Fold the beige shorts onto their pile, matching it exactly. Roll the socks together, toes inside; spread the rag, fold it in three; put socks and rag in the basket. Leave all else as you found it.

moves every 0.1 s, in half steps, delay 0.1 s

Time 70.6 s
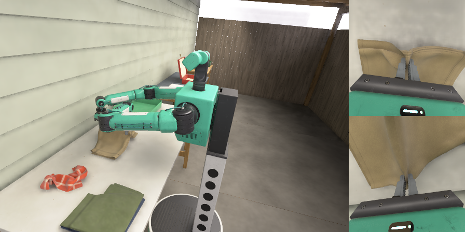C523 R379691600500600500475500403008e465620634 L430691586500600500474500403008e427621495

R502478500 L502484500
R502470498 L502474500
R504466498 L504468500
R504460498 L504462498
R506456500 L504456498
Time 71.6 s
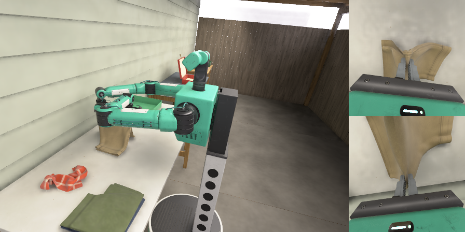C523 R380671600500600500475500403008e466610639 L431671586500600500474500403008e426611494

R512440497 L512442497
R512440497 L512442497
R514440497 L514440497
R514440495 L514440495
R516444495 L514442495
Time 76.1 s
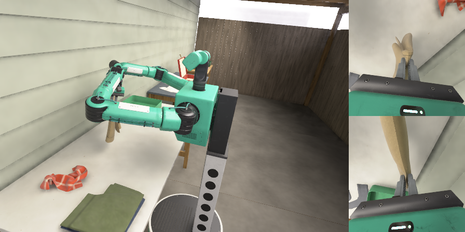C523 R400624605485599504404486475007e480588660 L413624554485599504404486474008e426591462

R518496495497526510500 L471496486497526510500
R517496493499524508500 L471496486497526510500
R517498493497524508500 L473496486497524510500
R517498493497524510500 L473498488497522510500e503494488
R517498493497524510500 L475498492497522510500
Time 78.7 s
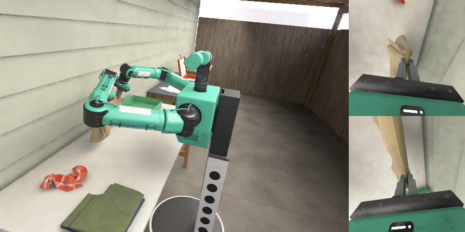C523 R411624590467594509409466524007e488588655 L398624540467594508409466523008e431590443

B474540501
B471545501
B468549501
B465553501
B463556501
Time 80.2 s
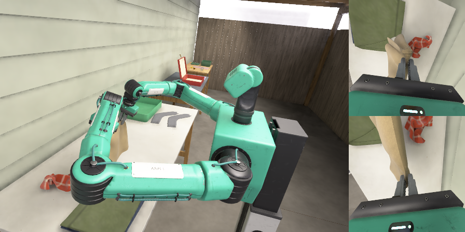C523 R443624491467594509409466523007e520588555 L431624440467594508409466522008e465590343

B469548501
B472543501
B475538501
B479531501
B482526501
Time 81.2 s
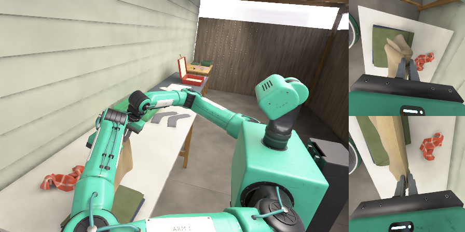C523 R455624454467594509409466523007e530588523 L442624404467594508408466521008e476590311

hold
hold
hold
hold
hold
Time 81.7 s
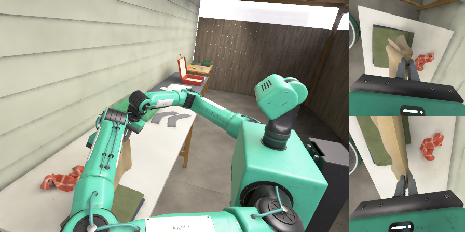C523 R455624455467594508409466523007e530588523 L443624404467594508409466521008e477590310

hold
R494500502 L494498502
R486500503 L486500503
R478500506500500502500 L478502506500500502500
R474500506 L474502506
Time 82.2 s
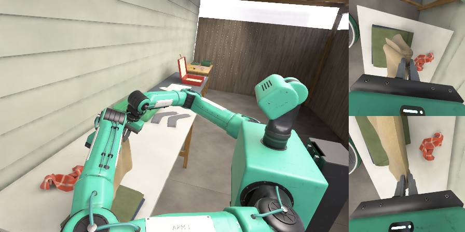C523 R453624456467594508409466523007e529588522 L440624405467594507408466521008e476591312

R469502509 L469502509500502502500
R465502509500502502500 L463502509500502504500
R461502511500502504500 L459502509
R457502512 L457502510
R453502512500500504500 L453502512502500504500
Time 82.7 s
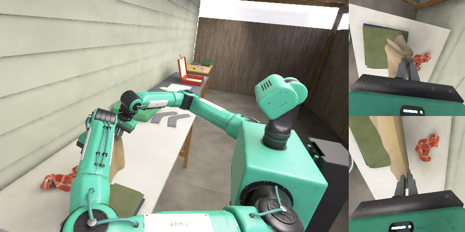C523 R443626458466593509409464523007e526589519 L430625407465593508409464522008e475592316

R451504512 L451504512
R451504512502500504500 L449504512500502504500
R449504512502502504500 L449504514500502504500e495502533
R449504512500502504500 L447504512e495502535
R449504514500500504500 L447504512500500504500e497502534
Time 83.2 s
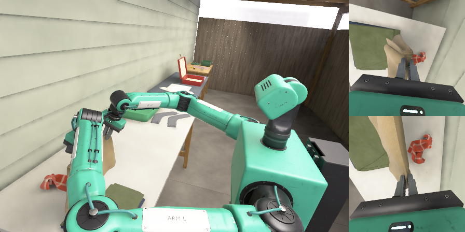C523 R429627461464593510410463523007e522590513 L416627411463593509410462523008e474593323

R451504514500500504500 L449504512500500504500e497506536
R451502512500502504500 L451502514500500506500e497504538
R453502512500502504500 L453502512
R455502512500500504500 L455502512502502504500
R459502511500500504500 L457502510502502504500
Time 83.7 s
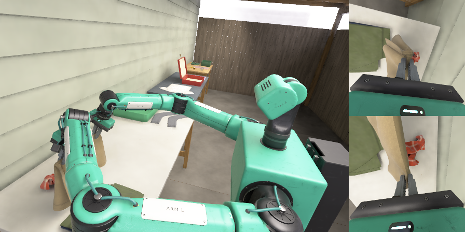C523 R415629465462592510411461523007e517592506 L402629414461592509411460523008e473594332

R463502509502500504500 L461502509
R467500509 L467502509500500504500
R472500506500502504500 L473500508
R478500506 L478500506
R484500503 L484498503500500502500
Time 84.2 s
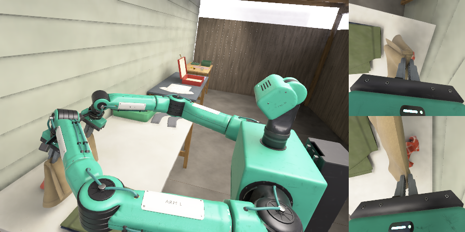C523 R406631467460591511412459523007e513592499 L392630417460591511412458523008e473594340

R492498503500500502500 L492498501
hold
hold
R504496500
hold
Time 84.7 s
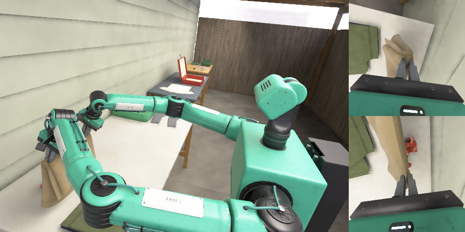C523 R404631468459591511412458523007e513592498 L390631417459591511412458523008e473595341

L502498500
R504496498
hold
hold
hold
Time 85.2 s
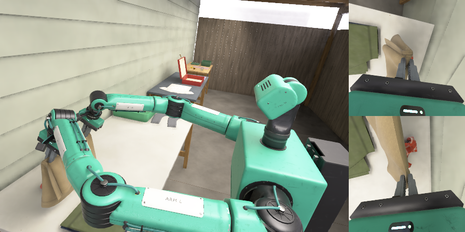C523 R404631468459591511412458523007e513592498 L390631417459591511412458523008e473595341

R504494500
hold
Re495508488 L504494500e501504512
Re495512486 Le501508514
Re495516484 Le503512514
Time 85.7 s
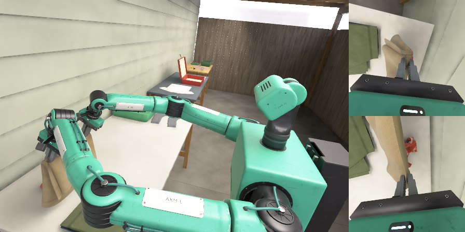C523 R404631468459591511412458523007e513593497 L390631417459591511412458523008e473595341

R502494500e495516484 Le503516516
Re495520482 Le503520518
Re495520482 Le503520518
Re495522482 L502496498e503520518
Re495518482 Le504518520
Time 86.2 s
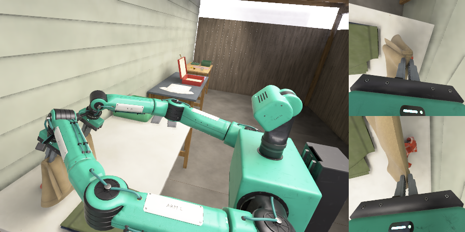C523 R403630468459591511412458523007e513597495 L390630417459591511412458523008e474599343

R504496500e496520480 Le504520520
Re496522478 Le506522522
Re494526476 Le506524524
Re494524476 Le506522524
Re496522476 Le506520524
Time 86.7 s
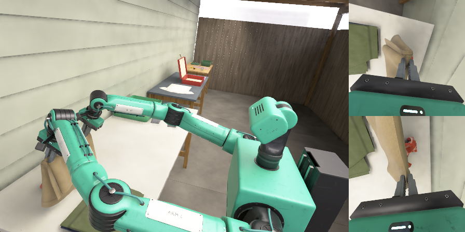C523 R403630468459591511412458523007e512603492 L390630417459591511412458523008e475604346

Re496522474 L504498500e508522523
R504498500e496520474 Le506520524
Re496516478 Le506514520
hold
Re495508486 Le503508514
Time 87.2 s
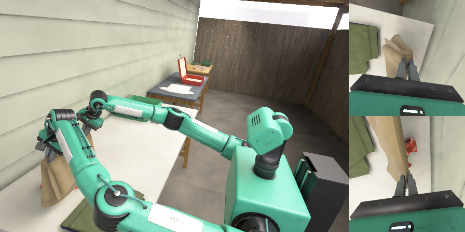C523 R403630468459591511412458523007e512606489 L390630417459591511412458523008e476608349

hold
R504500500
hold
hold
hold
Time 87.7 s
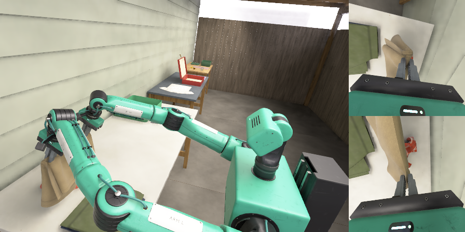C523 R404630468459591511412458523007e512606489 L390630417459591511412458523008e476608349

hold
R504506500500500502500 L504506498500500502500
R502514500 L504514498
R502522500500500502500 L502522498500500502500
R502524500500500504500 L502526500500500504500
R504530500 L504530498
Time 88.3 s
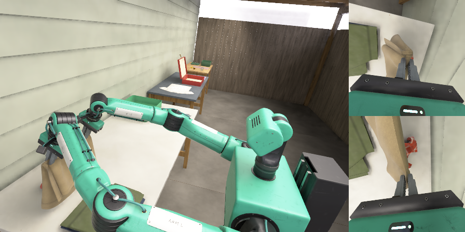C523 R403635468458590511413456523007e513609492 L390635417458590511413456523008e475611346

R506534500500500504500 L506532498500500504500
R510536497500500504500 L510536497500502504500
R516538495502500506500 L516540495502502504500
R522540494 L522540494502500506500
R528542494500500506500 L527542492
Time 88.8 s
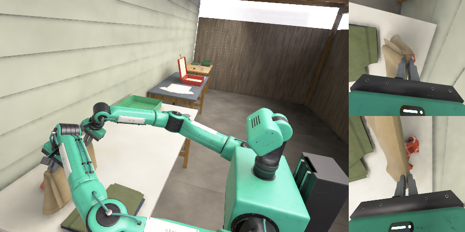C523 R406645467455588512414453522007e515615499 L392645416454588512415453523008e474617338

R532538493500502506500 L532538493502500506500e495522466
R535538491500500506500 L536538493502500506500e499522460
R537536489500500506500 L537536489503500508500e499522460
R539534491501500508500 L539534489503500508500
R539532491503500508500 L539530489500500506500
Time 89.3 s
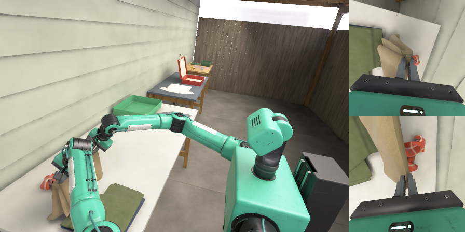C523 R414656465449585513418448522007e520620510 L401656414449585513418447521008e473623326

R539530489503500508500 L541530491500502506500
R539528489501500508500 L539528491503502508500
R539526491501500508500 L539528489503500508500
R539526491503500508500 L539526489503500508500
R539524489503500508500 L539524489503500508500
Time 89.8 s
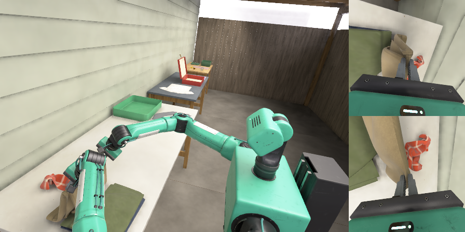C523 R424663462443581515422441521007e524624518 L411664412443581515422441521008e474628317

R537522489502500506500 L537522491500500506500
R535520491500500506500 L535522491500500506500e504510480
R534520493500500506500 L531520491500500506500e503508486
R530518494500500506500 L529516492502500506500e505508482
R525516492502500506500 L528514494502500504500
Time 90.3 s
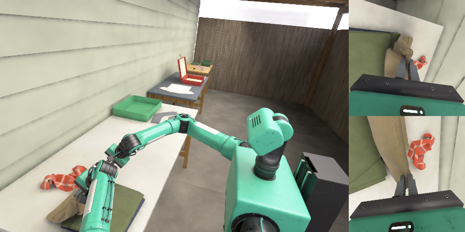C523 R432669460439577516425437520007e528627522 L419669409439577516425436520008e476630311

R524514494 L524514494500500504500
R520508494500500504500 L520508496500500504500
R518508497 L518508497
R512504497500500502500
hold
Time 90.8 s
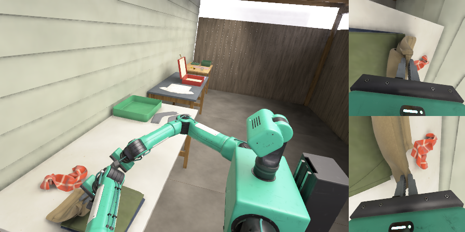C523 R437672459437576516427435519007e529629524 L423672408437576516427435520008e476632309

hold
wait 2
R506500500500500502500 L508500497500500502500
R512504497500500504500 L512504497502500504500
R516508497502500504500 L516508495502500504500
R518508495502500504500 L518508495500500504500
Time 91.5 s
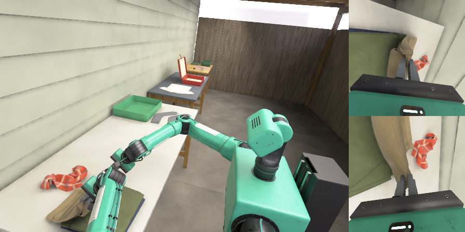C523 R438673459436575517428434519007e530630524 L424673408436575517428433519008e477633307

R520510494500500506500 L520510494500500506500
R524512494500500506500 L522512494502500506500
R526514494502502506500 L525514492502500506500
R527514492503500508500 L527516492501500508500
R529516490503500508500 L529518492501500508500
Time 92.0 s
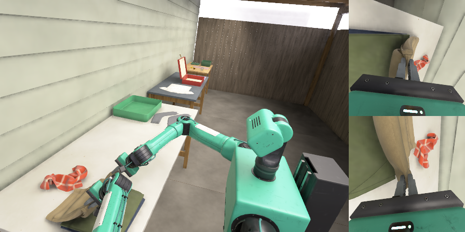C523 R443677457432571518431430518007e531633526 L430677406432571518431430518008e478636304

R529518492501500508500e504508504 L531518491503500508500e504510496
R531520491501500508500 L531516489503500508500e505516490
R533518491503500508500 L531518491503500508500e505520488
R533520491503500508500 L533520491503500508500e505524490
R533518491503500508500 L533516491503500508500e505518490
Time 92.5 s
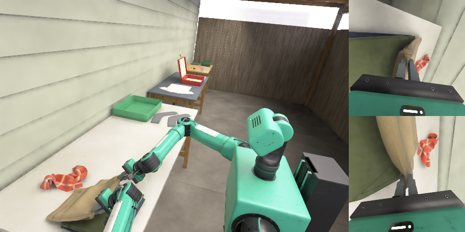C523 R451682455427566519436425517007e533636527 L437682404427566519436425517008e479640301

R535518491503500508500 L535518489501500508500e505520490
R535518491503500508500 L535518489503500508500e505520494
R535518489503500510500 L535520491503500508500e503516494
R533516491503502510500 L533518491503500510500
R531516491501500508500 L533516491501500510500
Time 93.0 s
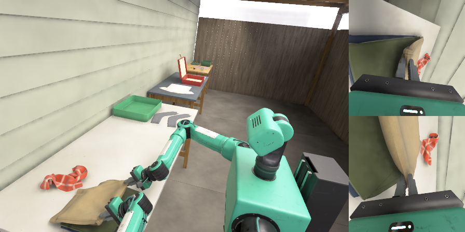C523 R459687453422560521442420515007e534641528 L446688402423560521442420515008e480644299

R531516491501500508500 L533514491501500508500
R531514491503500508500 L532514493500500506500
R529512492503500508500 L530512494503500508500
R527512492503500508500e496504496 L527512492503500508500
R526512494502500506500e489486491 L526512494502500506500
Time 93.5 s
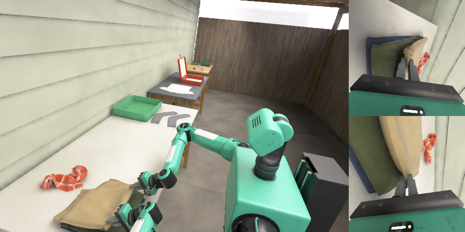C523 R467692450419554522448416514007e534645527 L453692400418554522448416514008e481649298

R521508492500500506500e483462489 L522508494500500506500
R520508496500500504500e478446482 L520508494
R516506497500500504500e478448480 L518506497502500504500
R514506497e483460483 L514506497
R510502499e489478489 L508502497500500502500
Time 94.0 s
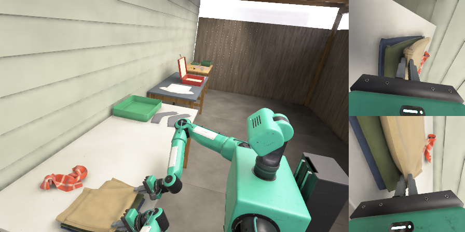C523 R471695449416550522452413513007e529633523 L458694399416550523452413513008e482652298

hold
hold
hold
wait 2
R504498500 L506498500
R506500498 L508498499
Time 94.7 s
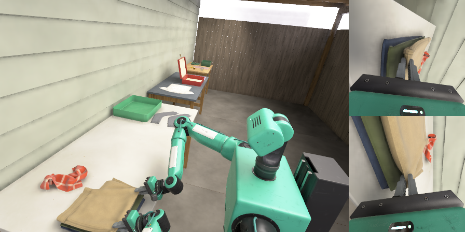C523 R472695449416550522451414513007e529632523 L459695398416550522452413513008e482652298

R510500497 L510500497500500498500
R512500497500500498500 L510502497
R512500497 L512502495500498498500
R512502495 L512502495498498498500
R512502495500500498500 L512500497498500498500
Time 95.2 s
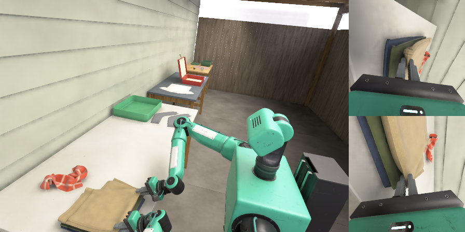C523 R474695448417551522450414513007e528633523 L461696398417551522451414513008e482653298

R512502495 L510500497500500498500
R510500497 L510500497500500498500
R508500497 L508500497500500498500
hold
hold
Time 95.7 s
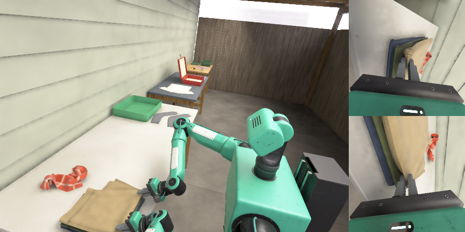C523 R476696448418552522450415513007e528634522 L462696397418553522449415513008e482653298

hold
R504496498500500498507 L502498500500500500506
R504494498500500496517 L502496498500500500516
R504492498 L504492498
R506492500500500500504 L508492497500500500504
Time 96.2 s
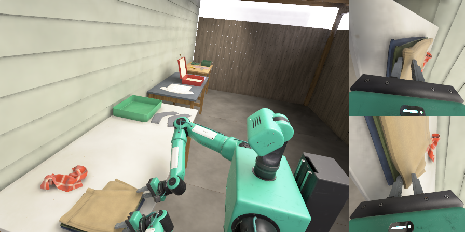C523 R476696447419554522448416513024e528633522 L463696397418553522449415513024e483653297

R512490497 L512490497
R520488496 L518488497
R526486494 L526486494
R531484491 L532486493e496494504
R533482491 L533484491
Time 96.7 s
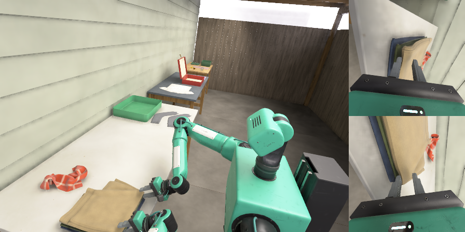C523 R481693446418553522448415513028e528632522 L468693396418553522449415513028e482652297

R533480491 L533478491
R533476491498500494500 L533474491498500494500
R531474491497500490500 L532474493495500490500
R522482496 L520482496497500492500
R508492499500500496500 L508492497
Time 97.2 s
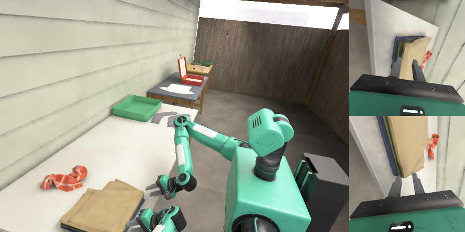C523 R489687444421557521445418514028e528630522 L475687394421557521445418515028e481650298

hold
R500498500500500500500 L502498500
hold
R502494500500498498500 L502494502500498498500
R504490500502496496500 L502490500502496496503
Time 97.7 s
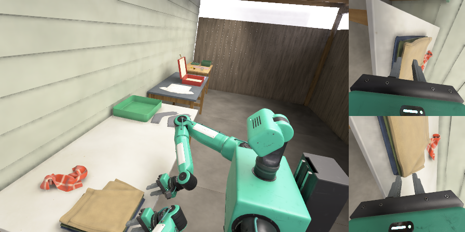C523 R489687444422558520443419514028e528630522 L475687394421558521444418514028e481650298

R504486502503496494500e504474506 L502486500503494492500
R504486504503494492500e511474509 L502486500503494492500
R504484504505494490500 L502484502503494490500
R504484504505492488500 L502484502505494488500
R504478504505492488500 L500478502505492488500
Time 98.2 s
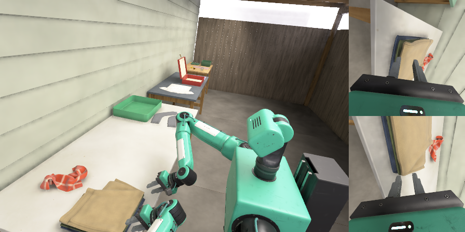C523 R489683445425564519436423508028e530623524 L475684394425564518436423509031e481649299

R504478506505492486503 L502478500505490488500
R504476506505490486500 L502476502505490486500
R506478505507490483500 L502476502507490485503
R506476505507490483500 L500478502507490483500
R504476506507488483500 L500478502507490483500e498484500
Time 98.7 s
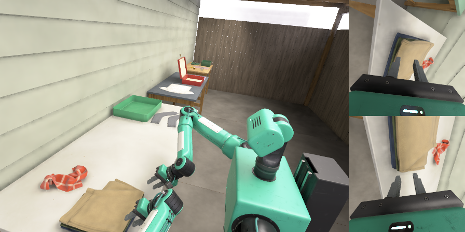C523 R490678446434573516426433498031e535616528 L475678394433573516426432499034e480646299

R505476508507488481500 L500476502507488481500
R505478510507488481500 L500476504507488481500
R505480510508484481500 L498478504507486481500
R503480508509478483500 L496480504507482481500
R501480508509472485500 L494482502507478483500
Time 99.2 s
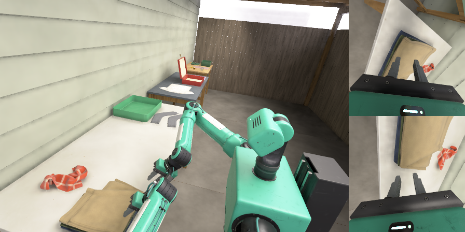C523 R491673449444582513417447482031e541609531 L474673395444582513417446485034e479643301

R501484510507468485500 L494484502507474485503e493482515
R501486510507466485500 L492486503507470487500e491466513
R501488512507464487503e532492519 L490488505505470488500e489456515
R499492512509464487500 L488490505505470486500e493460515
R499492512509464487500 L486490505507470485500e495460510
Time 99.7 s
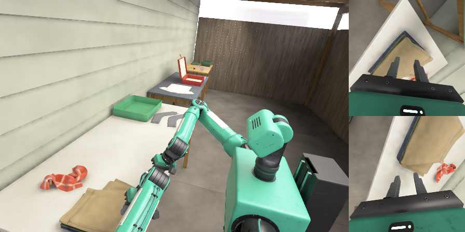C523 R490669452453588503421459454034e549606536 L471669396453588504418458461037e477635305

R499498512507464485500 L488498503507470485500e495478512
R497496512507464485500e513502509 L486496503507470485500e497482512
R497500512509466487500e509508509 L486498505505470486503e493490515
R499502514509464487500e509508507 L484502505505470486500
R497504514507466487500e506506503 L485504507505470486500
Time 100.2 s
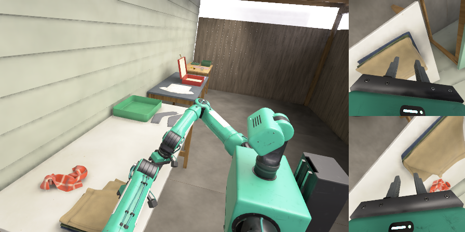C523 R490670455464593496436473428034e553607539 L467670398465594498427472437040e476631308

R497502514507466487500e504500502 L483504507507470487500e497496512
R497506514507466487500e500508502 L485506507507472487500e497494510
R497506516509466487500 L482504505505472488500
R495508516509468487500 L483506507505474488500
R495508516507470487500 L485508507505474488500
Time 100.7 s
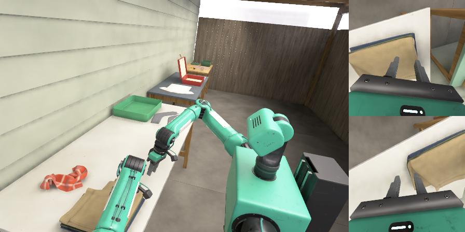C523 R488671460477597494459485410034e553609540 L462671400478597495444483419040e476631311

R497508514507470487500 L485510507505474488500
R497508514507470489500 L485508507505476490500
R497508514507472489500 L485506507505476490500
R497508512505474492500 L487506507505478490500
R497508512505476492500 L487508507505480490500
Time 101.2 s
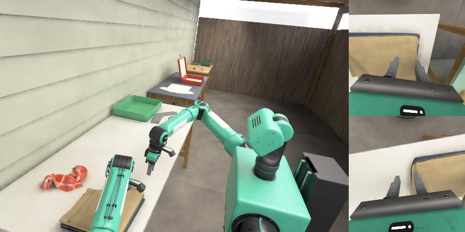C523 R487674464489599495483493402034e551611539 L458674402489599496462492408040e475635314

R497508512505478492500 L487508507505480492500
R497506512505478492500 L486506505503482492500
R497506510505480492500 L488506505503484494500
R499504508505482494500e489496493 L490506505503486494500
R499504508504486496500 L492504505503486494500
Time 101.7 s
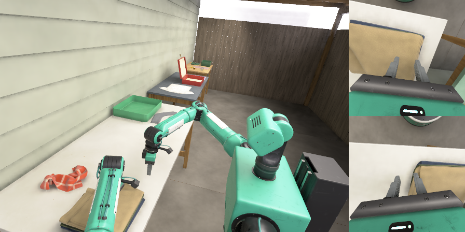C523 R486676467497600498501498400034e549611538 L454676404497600498476498403040e475637315

R498502506504488496500 L494502502502488496500
R500502506504490496500 L496502502502490496500
R500500502502494498500
hold
hold
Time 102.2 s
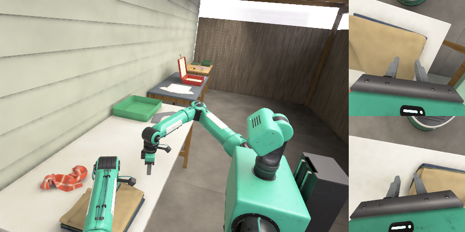C523 R485677468500600499509499400034e548611537 L453677405501600500483500401040e475638316

R502498500500500500500
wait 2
B500498500
B501494500
B501489500
B502485500
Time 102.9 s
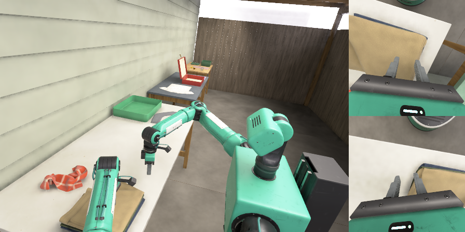C523 R485677469500600500509500400034e548611540 L453677406501600500483500401040e475638319

B503481500
B503476500
B503471499
L502498502 B504467499
B505463499
